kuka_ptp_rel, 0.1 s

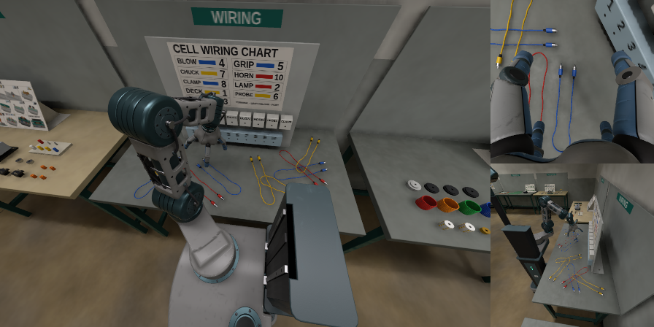R joints 45 62 0 127 -29 45 78, 205 -442 162, 30 -17 -94, -92 -30 -24, 160, tips 0 -93 158, 93 0 158, 0 93 158, -93 0 158. Torso joints 591. Base. Head -83 52. Camera -51 88 736, 7 -62 -78, -99 -12 0

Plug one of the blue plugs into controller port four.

PTP_REL {A1 0.09, A2 0.24, A3 -0.09, A4 0.20, A5 0.13, A6 -0.13, A7 0.29}
